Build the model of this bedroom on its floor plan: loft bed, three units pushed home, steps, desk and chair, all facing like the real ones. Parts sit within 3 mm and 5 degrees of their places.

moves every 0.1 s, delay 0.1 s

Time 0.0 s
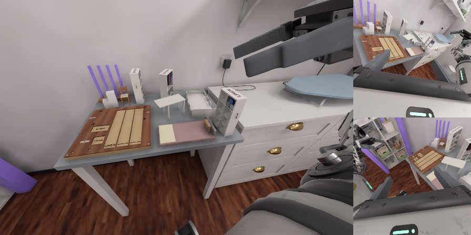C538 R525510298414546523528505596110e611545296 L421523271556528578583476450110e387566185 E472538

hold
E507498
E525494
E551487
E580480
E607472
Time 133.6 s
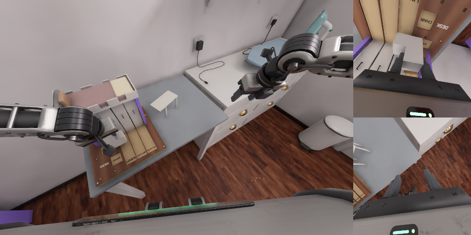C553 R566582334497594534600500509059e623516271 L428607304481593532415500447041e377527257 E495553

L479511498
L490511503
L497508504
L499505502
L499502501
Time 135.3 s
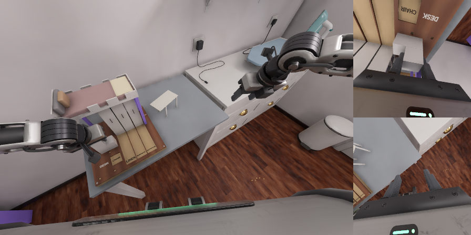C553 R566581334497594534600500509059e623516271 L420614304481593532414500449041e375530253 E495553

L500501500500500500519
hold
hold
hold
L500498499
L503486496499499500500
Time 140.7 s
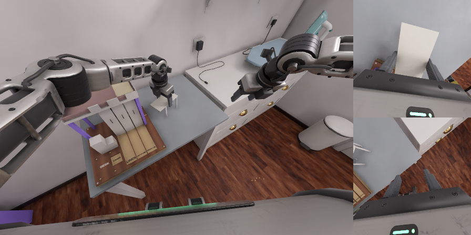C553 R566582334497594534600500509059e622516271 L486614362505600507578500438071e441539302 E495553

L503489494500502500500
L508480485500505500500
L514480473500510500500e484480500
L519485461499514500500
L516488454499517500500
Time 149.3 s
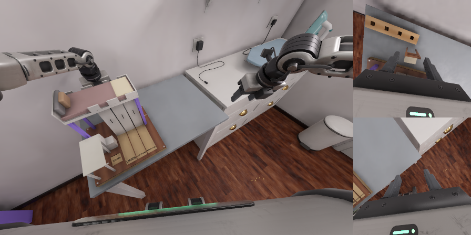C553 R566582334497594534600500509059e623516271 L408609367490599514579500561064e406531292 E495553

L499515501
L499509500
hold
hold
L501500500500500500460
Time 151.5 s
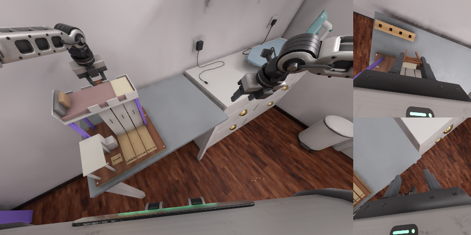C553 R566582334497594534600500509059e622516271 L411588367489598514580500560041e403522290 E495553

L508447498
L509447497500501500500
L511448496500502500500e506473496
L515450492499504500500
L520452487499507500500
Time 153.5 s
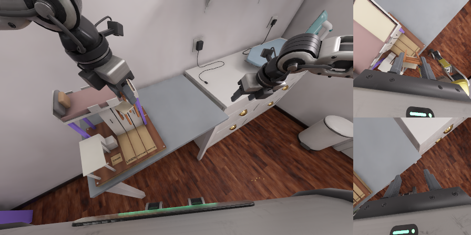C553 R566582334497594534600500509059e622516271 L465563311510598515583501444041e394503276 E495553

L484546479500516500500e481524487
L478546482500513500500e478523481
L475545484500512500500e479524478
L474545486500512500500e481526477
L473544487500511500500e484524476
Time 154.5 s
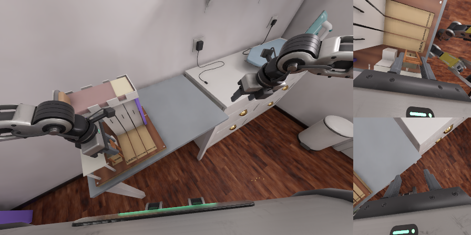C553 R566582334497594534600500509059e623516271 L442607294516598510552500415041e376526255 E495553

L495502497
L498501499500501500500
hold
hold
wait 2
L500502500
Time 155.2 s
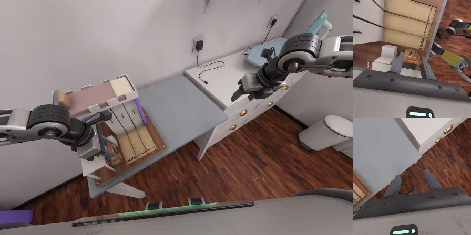C553 R566582334497594534600500509059e623516271 L440608293516598509551500414041e375527252 E495553

L500503500
L500504500
L500505500
L500505499
L500504500
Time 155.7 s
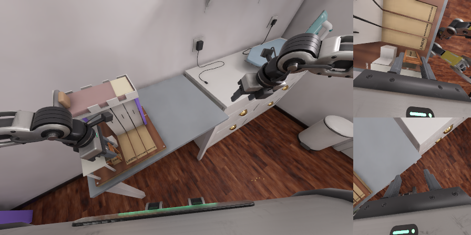C553 R566582334497594534600500509059e622516271 L440610293516598509551500414041e375527252 E495553

L500502500
hold
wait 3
R499500501
hold
hold
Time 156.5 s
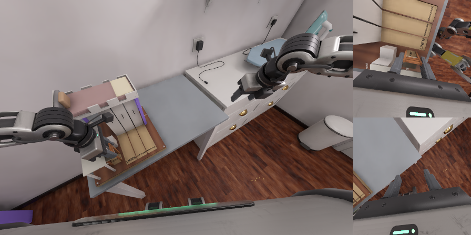C553 R565582334497594534600500509059e622516271 L440610293516598509551500414041e375528253 E495553

hold
L500502500500500500523
hold
hold
hold
L499491499
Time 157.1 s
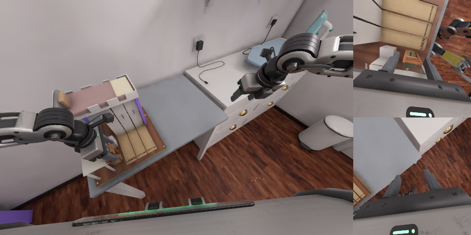C553 R565582334497594534600500509059e622516272 L440611293516598509551500414064e375528253 E495553

L498476499
L499462500
L500452502501500499500
L501447504501500498500
L501446505501500498500e499485490
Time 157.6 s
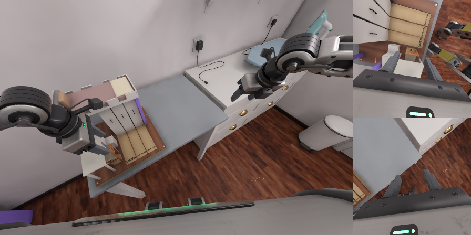C553 R565582334497594534600500509059e622516271 L440592293517598511551500414064e373524247 E495553

L500447510502500497500
L499449518503500495500
L497451523503500493500
L495451524503500494500
L495455520503500495500
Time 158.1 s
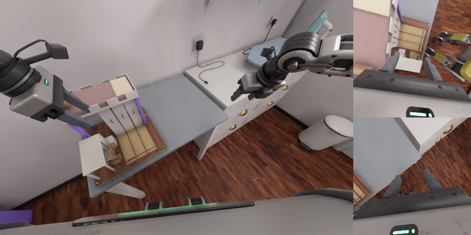C553 R565582334497594534600500509059e622516271 L439563302525596515551500414064e373518243 E495553

L496463514502500497500
L497476508501500498500
L499490504
hold
hold
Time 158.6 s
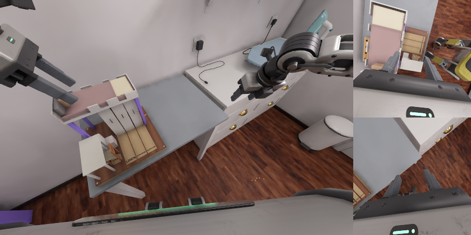C553 R565582334497594534600500509059e622516271 L437549307530594518551500414064e374514245 E495553

hold
hold
hold
hold
hold
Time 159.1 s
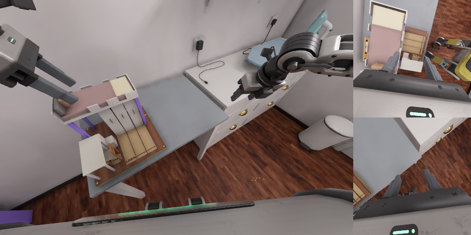C553 R565582334497594534600500509059e622516271 L437549307529594518551500414064e374514245 E495553

hold
hold
hold
hold
hold
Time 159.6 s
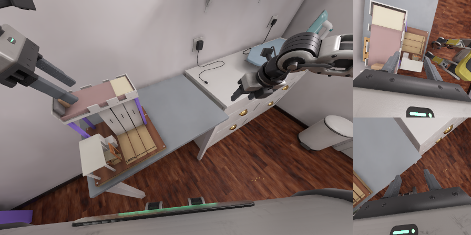C553 R565582334497594534600500509059e622516271 L437549307529594518551500414064e374514245 E495553

done
